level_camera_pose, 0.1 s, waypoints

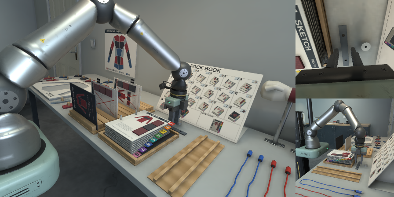R 140 319 631, 0 100 0, 67 0 74, 32. Camera 349, 3 33 95, 100 -8 0
R535580408500600500567500574032

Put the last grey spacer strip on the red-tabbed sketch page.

R535583408500600501566499575032
